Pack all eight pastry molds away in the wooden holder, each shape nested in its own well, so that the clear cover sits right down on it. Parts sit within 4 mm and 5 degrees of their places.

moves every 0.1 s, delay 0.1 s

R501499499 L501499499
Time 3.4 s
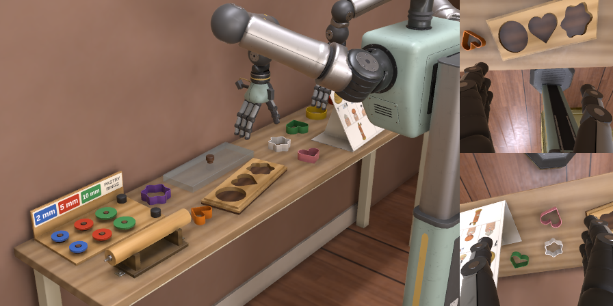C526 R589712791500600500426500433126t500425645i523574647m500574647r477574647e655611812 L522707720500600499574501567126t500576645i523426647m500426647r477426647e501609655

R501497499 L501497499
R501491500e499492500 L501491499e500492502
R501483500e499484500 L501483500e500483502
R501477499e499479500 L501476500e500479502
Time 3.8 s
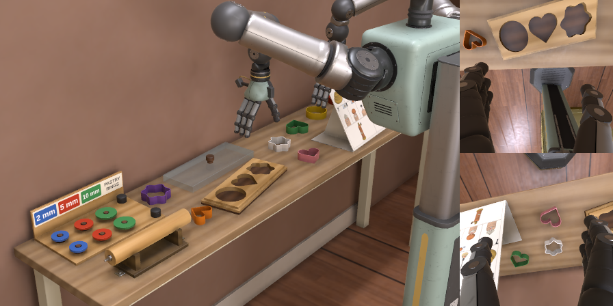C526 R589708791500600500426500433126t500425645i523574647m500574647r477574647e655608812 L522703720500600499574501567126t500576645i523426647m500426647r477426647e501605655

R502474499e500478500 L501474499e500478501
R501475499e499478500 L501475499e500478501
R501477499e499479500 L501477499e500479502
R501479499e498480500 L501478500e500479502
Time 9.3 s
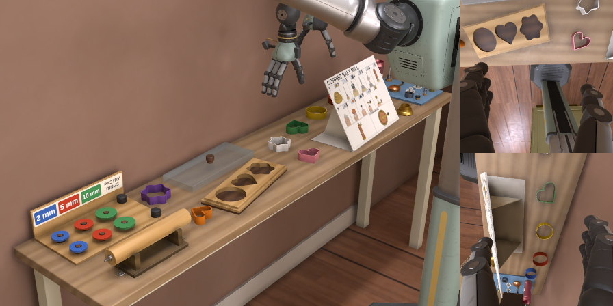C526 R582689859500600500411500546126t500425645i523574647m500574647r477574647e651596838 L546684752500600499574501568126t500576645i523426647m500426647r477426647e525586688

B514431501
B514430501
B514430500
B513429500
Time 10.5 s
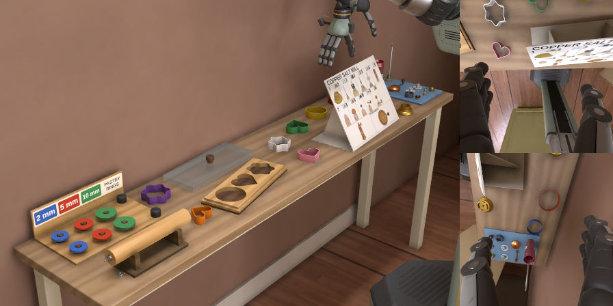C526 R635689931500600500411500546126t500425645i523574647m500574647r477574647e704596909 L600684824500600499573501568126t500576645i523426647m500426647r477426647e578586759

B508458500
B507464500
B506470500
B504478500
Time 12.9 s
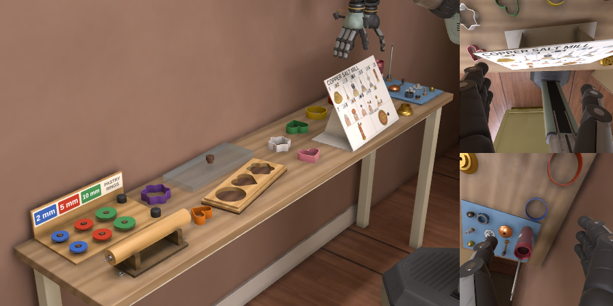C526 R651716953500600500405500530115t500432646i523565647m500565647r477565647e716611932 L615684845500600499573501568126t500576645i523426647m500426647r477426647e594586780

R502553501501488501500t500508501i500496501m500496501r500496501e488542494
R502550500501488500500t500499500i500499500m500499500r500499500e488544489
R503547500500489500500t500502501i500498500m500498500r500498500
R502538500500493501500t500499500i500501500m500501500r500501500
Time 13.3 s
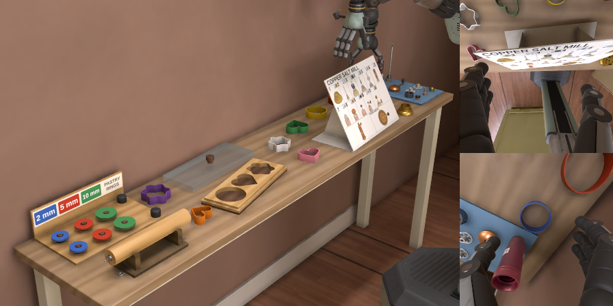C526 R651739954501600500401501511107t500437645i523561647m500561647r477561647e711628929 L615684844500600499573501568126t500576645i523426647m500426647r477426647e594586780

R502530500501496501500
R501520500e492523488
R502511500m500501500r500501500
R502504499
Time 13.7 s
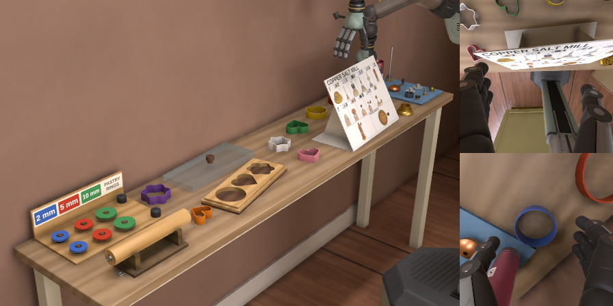C526 R651753954500600500400500504108t500436646i523562647m500562647r477562647e708639925 L615684844500600499573501568126t500576645i523426647m500426647r477426647e594586780

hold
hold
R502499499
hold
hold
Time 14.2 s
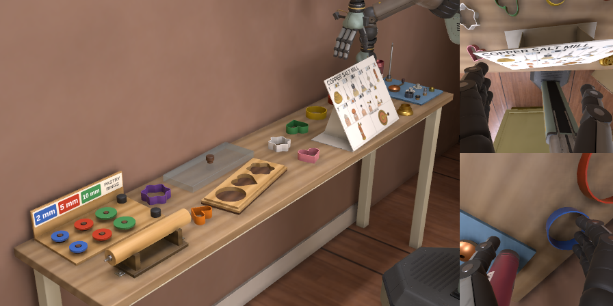C526 R652754954500600500400500504109t500436646i523562647m500563647r477563647e708641924 L615684844500600499573501568126t500576645i523426647m500426647r477426647e594586780

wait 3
R501494498500498500500
R498489496500495500500
R492486494500488500500
R487487492500481500500
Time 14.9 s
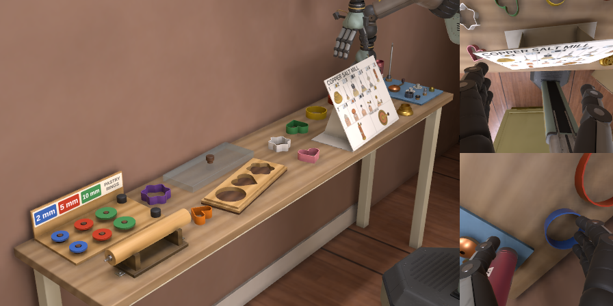C526 R650751953500600500400500495109t500436646i523562647m500563647r477563647e707638924 L615684845500600499573501568126t500576645i523426647m500426647r477426647e594586780

R485489490500476500500e484500486
R487493490500473500500e485503486
R489495491500472500500e486505485
R490496491500473500500
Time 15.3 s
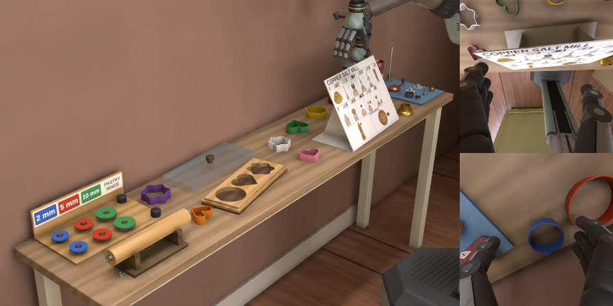C526 R643748949500600500408500462109t500436646i523562647m500563647r477563647e703637921 L615684844500600499573501568126t500576645i523426647m500426647r477426647e594586780

R491497489500473500500
R493496487500472500500e491501490
R500496487500473500500e499499500
R507497488500473500500e506495507
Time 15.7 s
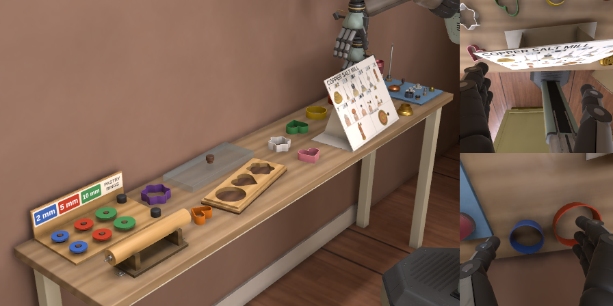C526 R639747945500600500431500427109t500436646i523562647m500563647r477563647e699637917 L615684844500600499573501568126t500576645i523426647m500426647r477426647e594586780

R513496492500473500500
R517496495499472500500
R519497497499472500500e515494514
R519497498500473501500
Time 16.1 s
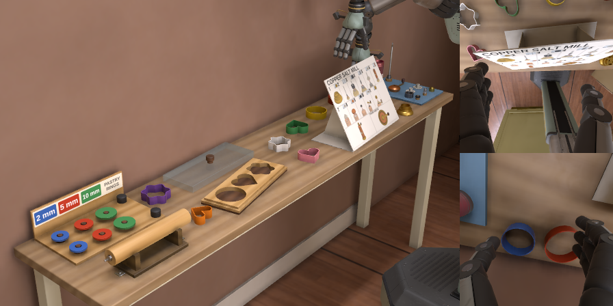C526 R644746942501600500467500406109t500436646i523562647m500563647r477563647e704632923 L615684844500600499573501568126t500576645i523426647m500426647r477426647e594586780

R522496499500477500500
R523495500500481500500e517493513
R519497500500489500500e514499510
R513498500500496500500e508502506
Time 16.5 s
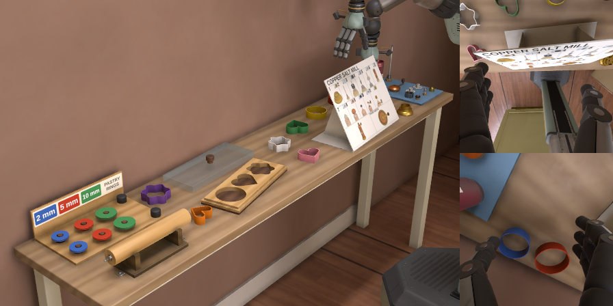C526 R653744941500600500498500400109t500436646i523562647m500563647r477563647e712628930 L615684844500600499573501568126t500576645i523426647m500426647r477426647e594586780

R507498499e503501502
R503499499
R501499500500500500500
hold
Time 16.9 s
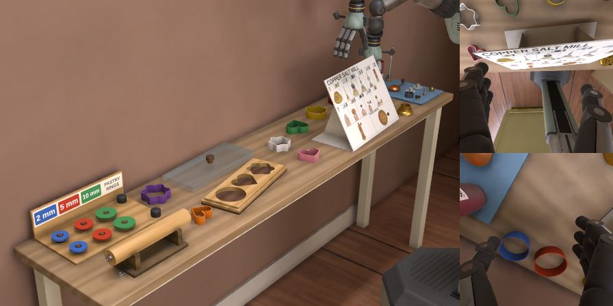C526 R655744941500600500500500400109t500436646i523562647m500563647r477563647e715628932 L615684845500600499573501568126t500576645i523426647m500426647r477426647e594586780

B501500500
B507501500
B519502500
B529503500
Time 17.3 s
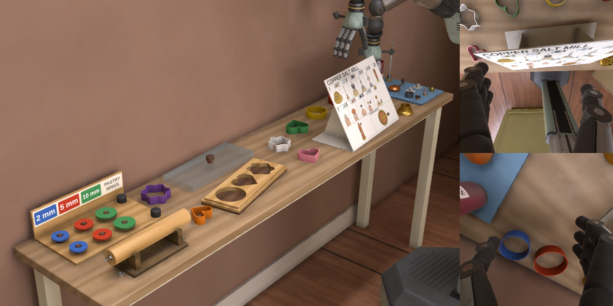C526 R653743943500600500500500400109t500436646i523562647m500563647r477563647e712628934 L613683846499600499573501568126t500576645i523426647m500426647r477426647e591586782

B532504499
B528504499
B517502500
hold
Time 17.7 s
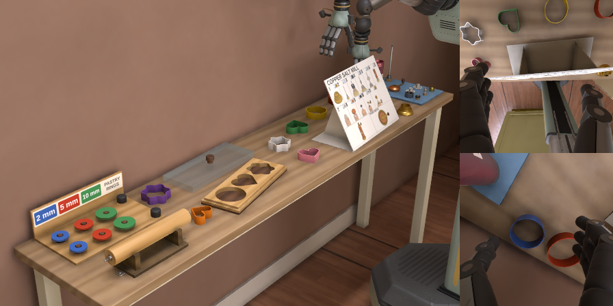C526 R643745952501600499500499400109t500436646i523562647m500563647r477563647e705628940 L602685856500600498573501568126t500576645i523426647m500426647r477426647e583586789

hold
hold
hold
hold
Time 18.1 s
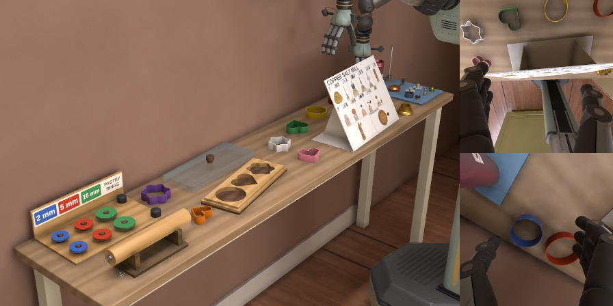C526 R645743950500600500500500400109t500436646i523562647m500563647r477563647e705627942 L605683853499600500574501568126t500576645i523426647m500426647r477426647e582586789

hold
hold
hold
hold
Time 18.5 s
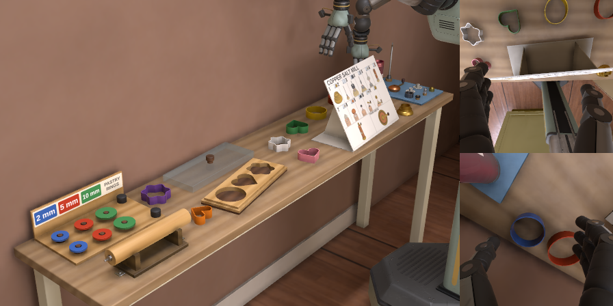C526 R643745952501600500500500400109t500436646i523562647m500563647r477563647e704628941 L603684855500600499573501568126t500576645i523426647m500426647r477426647e582586790

hold
R499502501
R495506504
R492511507
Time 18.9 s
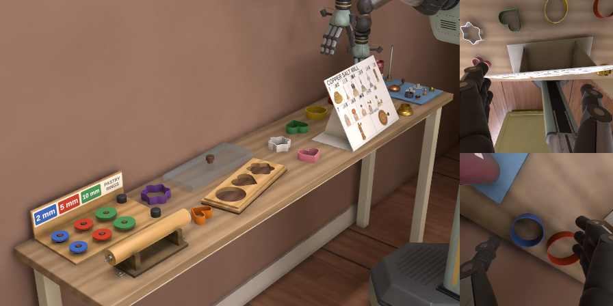C526 R643745951500600500500500400109t500436646i523562647m500563647r477563647e704628941 L604684854500600499573501568126t500576645i523426647m500426647r477426647e582586789

R490515508
R491516507500500501500
R493514506
R496510504
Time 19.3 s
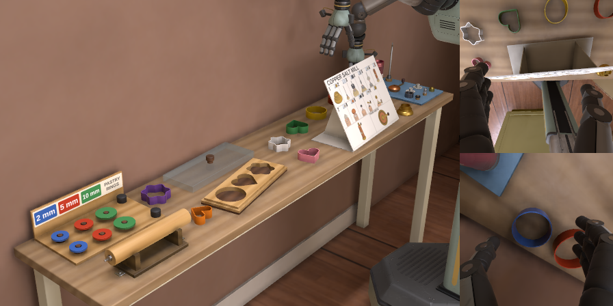C526 R639751955500600500500500400109t500436646i523562647m500563647r477563647e698634936 L603684854500600499573501568126t500576645i523426647m500426647r477426647e582586790

R499507501e495514492
Re499510496
R503501500
hold
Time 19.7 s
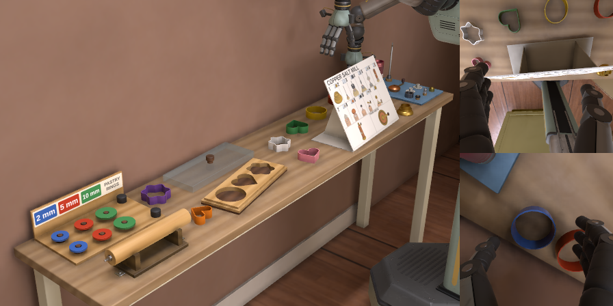C526 R638754956500600500500500400109t500436646i523562647m500563647r477563647e696639934 L603684854500600499573501568126t500576645i523426647m500426647r477426647e582586789

hold
R501503500t500501500i500499500m500499500r500499500
R500507501t500505500i500496500m500495500r500495500
R500513501t500508500i500492500m500492500r500492500
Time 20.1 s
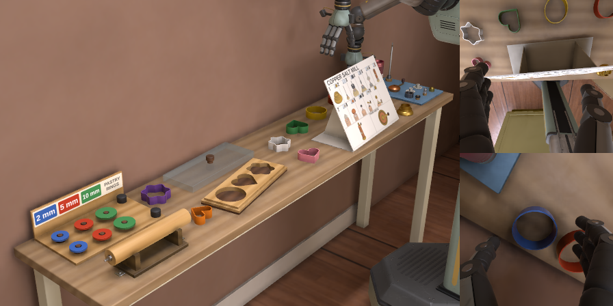C526 R638755956500600500500500400108t500437646i523562647m500562647r477562647e696639934 L604684854500600499573501568126t500576645i523426647m500426647r477426647e582586789

R500515501500499500500t500510500i500490500m500490500r500490500
R501513499t500508500i500489500m500489500r500489500
R502508499t500506500i500489500m500489500r500489500
Rt500505500i500489500m500489500r500489500
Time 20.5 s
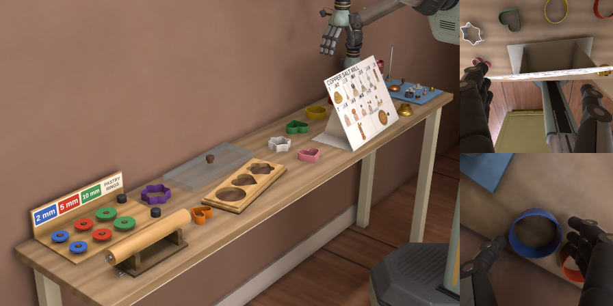C526 R637761957500600500501500400087t500446646i523550647m500550647r477550647e693645929 L603684854500600499573501568126t500576645i523426647m500426647r477426647e582586789

Rt500506499i500495500m500495500r500495500
Rt500507499i500495500m500495500r500495500
Rt500497500i500499500m500499500r500499500
Rt500500501i500498500m500496500r500498500
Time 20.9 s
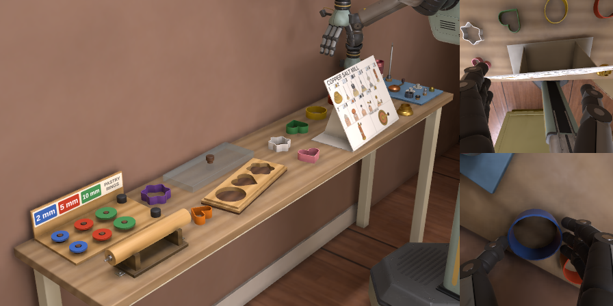C526 R637762957500600500501500400076t500450645i523542647m500544647r477543647e693646929 L603684854500600499573501568126t500576645i523426647m500426647r477426647e582586789

Rt500505501i500496500m500494500r500496500
Rt500510500i500495500r500495500
hold
Rt500512499i500494499m500489499r500494499
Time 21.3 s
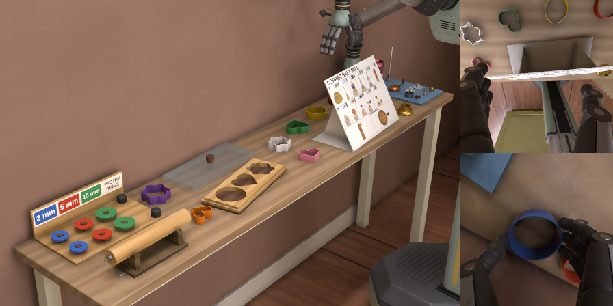C526 R637762957500600500501500400075t500451646i523539647m500544647r477539647e693646929 L603684854500600499573501568126t500576645i523426647m500426647r477426647e582586789

Ri500494499m500487499r500493499
Ri500494499
R502494499
R501487499r500495500
R500476495
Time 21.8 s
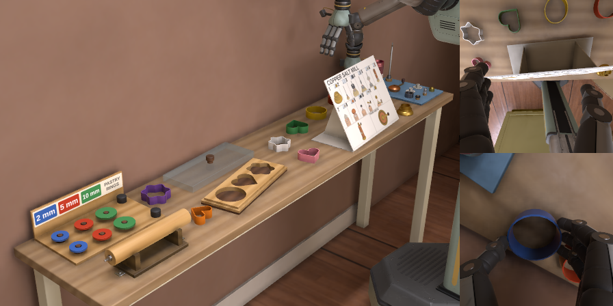C526 R637760956500600500501500400074t500451645i523537646m500543647r477537646e694645929 L603684854500600499573501568126t500576645i523426647m500426647r477426647e582586789

R497470487
R492475472
R486484457500499500500
R484490452
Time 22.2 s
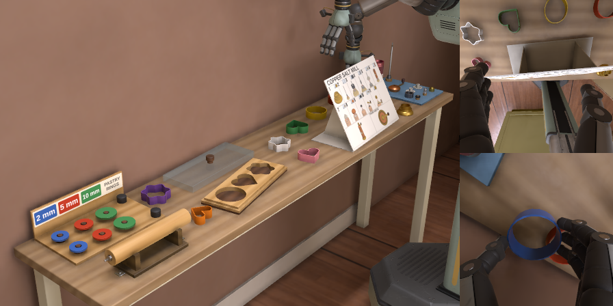C526 R634750948500600500501500400074t500451645i523537646m500543647r477537647e696637934 L604684854500600499573501568126t500576645i523426647m500426647r477426647e582586789

R484494454500499500500
R486496461500499500500
R491497470
R495497480
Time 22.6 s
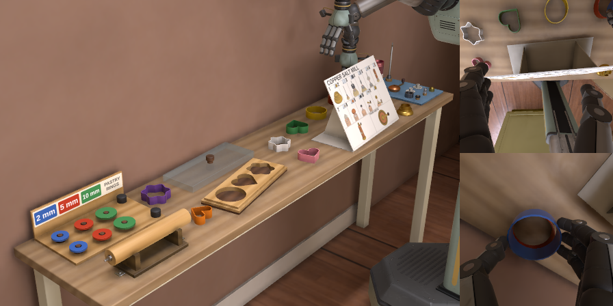C526 R626748929500600500502500400074t500451645i523537646m500543647r477537647e690636929 L603684854500600499573501568126t500576645i523426647m500426647r477426647e582586789

R497498487
hold
R501499499500499500500
hold
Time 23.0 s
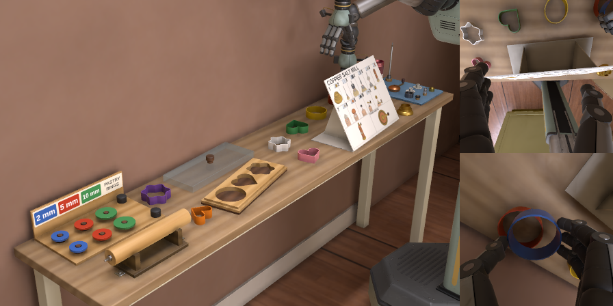C526 R625748925500600500502500400074t500451645i523537646m500543647r477537647e689636928 L603684854500600499573501568126t500576645i523426647m500426647r477426647e582586790

hold
hold
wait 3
R501499500 B500503502
B500510508
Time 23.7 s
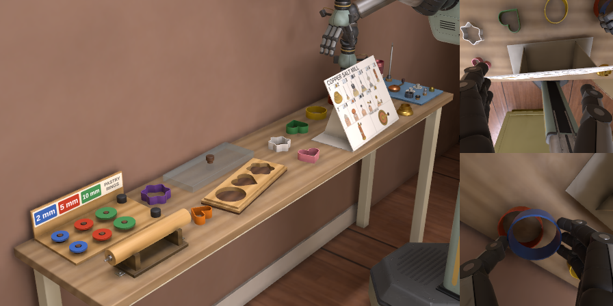C526 R624748925500600500503500400074t500451645i523537646m500543647r477537647e688636927 L603684854500600499573501568126t500576645i523426647m500426647r477426647e582586789

R501499499 B499520516
B498531525
B497541532
B497549538
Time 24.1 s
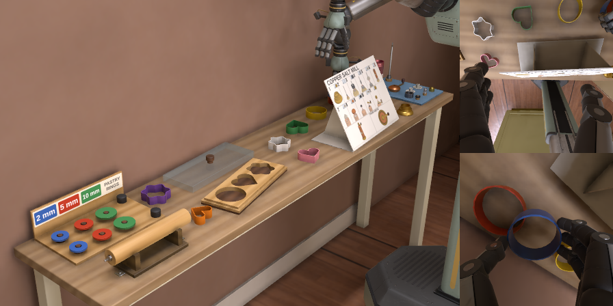C526 R609748910500600500510500401074t500451645i523537646m500543647r477537647e672636916 L593684838500600499568501573126t500576645i523426647m500426647r477426647e576586770

B496555543
B495558546
B494560548
B495560548
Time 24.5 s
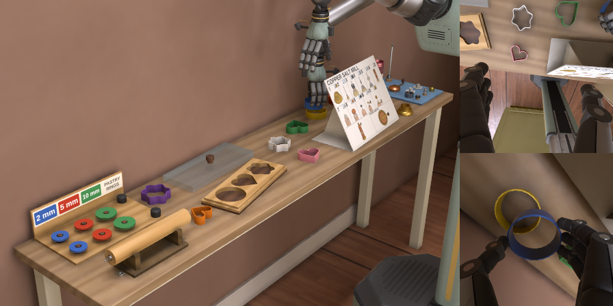C526 R583748880500600500522500402074t500451645i523537646m500543647r477537647e650636898 L576684805500600499559501581126t500576645i523426647m500426647r477426647e569586743

B495557546
B496552542
B496546537
B497539531
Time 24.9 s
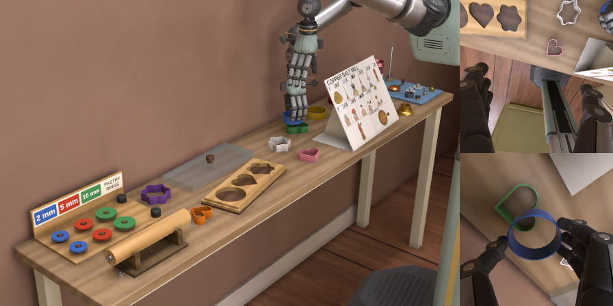C526 R560747842500600501535501406074t500451645i523537646m500543647r477537647e622636868 L562684767500600500548500588126t500576645i523426647m500426647r477426647e563586704

B498529524
B499518515
B500508507
B501507505
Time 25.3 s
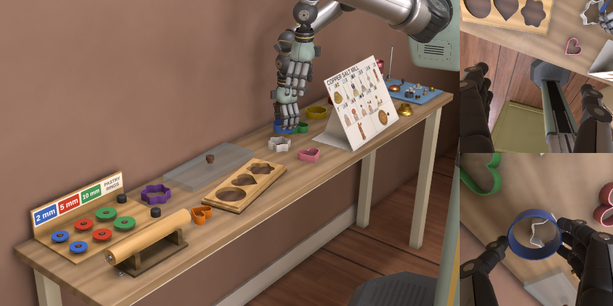C526 R551747824500600501541501409074t500451645i523537646m500543647r477537647e610636851 L558684749500600500542500591126t500576645i523426647m500426647r477426647e563586684

B504514512
B507525521
B509536530
B511546538
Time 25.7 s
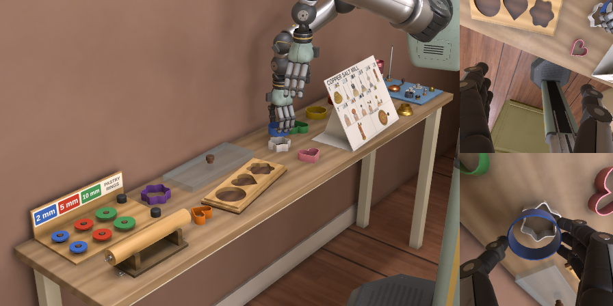C526 R544748815499600499545500411074t500451645i523537646m500543647r477537647e602636844 L555683741500600498538502592126t500576645i523426647m500426647r477426647e562586674

Ri500497500m500489499 B512553544
B513558548
B513559549
B513558549
